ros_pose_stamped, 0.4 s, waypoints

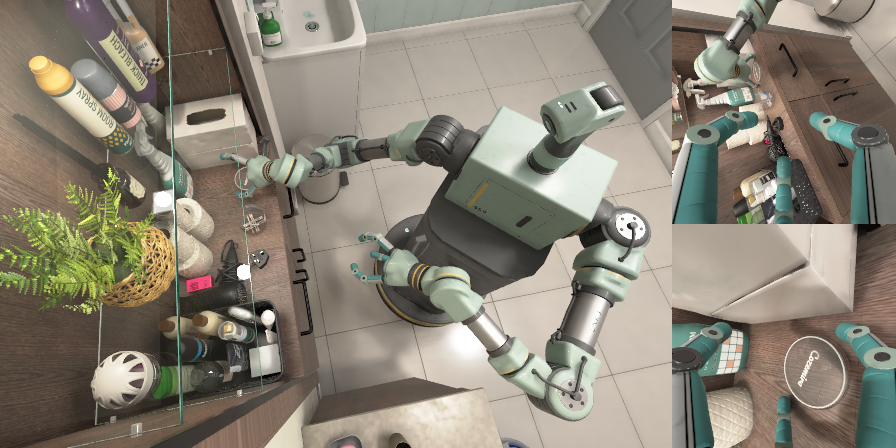R 321 -701 945, 14 -79 -59, -10 58 -81, 127, tips 0 -72 147, 62 36 147, -62 35 147. L 359 -229 1049, 0 -84 -54, -49 47 -74, 67, tips 0 41 147, 36 -21 147, -36 -21 147. Camera 598 -144 1912, -29 -21 -94, -56 83 -1
right_pose: {position: {x: 0.3211, y: -0.7005, z: 0.9455}, orientation: {x: -0.075, y: 0.889, z: -0.451, w: 0.040}}
right_gripper: {position: 0.1271}
right_thumb: {thumb_x: 0.0000, thumb_y: -0.0720, thumb_z: 0.1467}
right_index: {index_x: 0.0621, index_y: 0.0357, index_z: 0.1466}
right_middle: {middle_x: -0.0617, middle_y: 0.0354, middle_z: 0.1467}
left_pose: {position: {x: 0.3590, y: -0.2285, z: 1.0487}, orientation: {x: 0.221, y: -0.848, z: 0.467, w: 0.121}}
left_gripper: {position: 0.0668}
left_thumb: {thumb_x: 0.0000, thumb_y: 0.0414, thumb_z: 0.1467}
left_index: {index_x: 0.0361, index_y: -0.0206, index_z: 0.1469}
left_middle: {middle_x: -0.0356, middle_y: -0.0207, middle_z: 0.1466}

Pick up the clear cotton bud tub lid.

right_pose: {position: {x: 0.3211, y: -0.7019, z: 0.9376}, orientation: {x: -0.072, y: 0.889, z: -0.451, w: 0.038}}
right_gripper: {position: 0.1273}
right_index: {index_x: 0.0619, index_y: 0.0366, index_z: 0.1467}
right_middle: {middle_x: -0.0622, middle_y: 0.0362, middle_z: 0.1466}
left_pose: {position: {x: 0.3589, y: -0.2279, z: 1.0489}, orientation: {x: 0.220, y: -0.848, z: 0.467, w: 0.121}}
left_gripper: {position: 0.0671}
left_thumb: {thumb_x: 0.0000, thumb_y: 0.0418, thumb_z: 0.1465}
left_index: {index_x: 0.0362, index_y: -0.0206, index_z: 0.1469}
left_middle: {middle_x: -0.0358, middle_y: -0.0210, middle_z: 0.1465}
